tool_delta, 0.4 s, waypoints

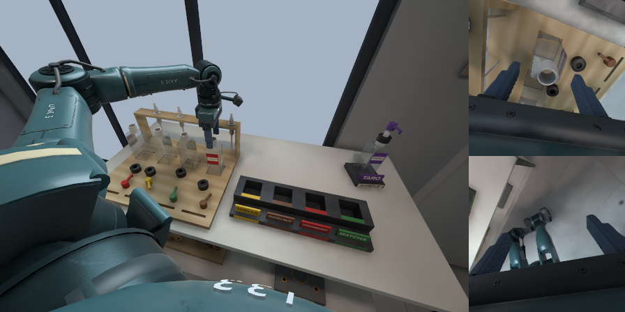R 468 183 -69, 0 100 0, 51 0 -86, 110. L -74 359 519, -1 100 0, -17 0 -99, 76. Base. Head 39 40. Camera 1334, 0 65 76, 100 0 0

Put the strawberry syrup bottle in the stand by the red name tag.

R500500500 L500500552500500500500
